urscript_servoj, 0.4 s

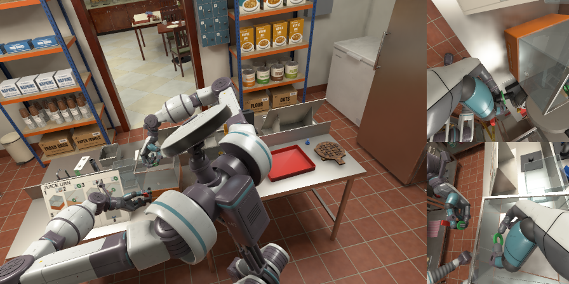R joints 126 48 -117 98 134 -63 16, 608 -130 244, -77 24 -60, 61 56 -56, 14, tips 25 33 134, 26 80 135, 9 55 83. L joints 110 55 -110 113 141 -50 84, 515 29 202, -50 -87 4, -7 9 99, 10, tips 22 -37 153, 24 -77 154, 9 -56 79. Torso joints 485. Base. Camera -381 458 1191, 53 -59 -61, -79 -60 -11
servoj([2.2067, 0.8424, -2.0449, 1.7130, 2.3464, -1.1028, 0.2801]) # right
rq_move(224) # right
set_thumb([0.025, 0.033, 0.134]) # right
set_index([0.026, 0.080, 0.135]) # right
set_middle([0.009, 0.055, 0.083]) # right
servoj([1.9117, 0.9519, -1.9231, 1.9656, 2.4534, -0.8791, 1.4707]) # left
rq_move(234) # left
set_thumb([0.022, -0.037, 0.153]) # left
set_index([0.024, -0.077, 0.154]) # left
set_middle([0.009, -0.056, 0.079]) # left
set_torso([0.485])
set_base([0.000, 0.000, 0.0000])

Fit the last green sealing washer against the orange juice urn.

servoj([2.1223, 0.8236, -2.0694, 1.6976, 2.3102, -1.0203, 0.2421]) # right
rq_move(255) # right
set_thumb([0.024, 0.035, 0.133]) # right
set_index([0.027, 0.077, 0.134]) # right
servoj([1.8792, 0.8132, -1.9685, 1.8979, 2.4247, -0.8425, 1.5514]) # left
rq_move(255) # left
set_thumb([0.025, -0.058, 0.147]) # left
set_index([0.028, -0.053, 0.145]) # left
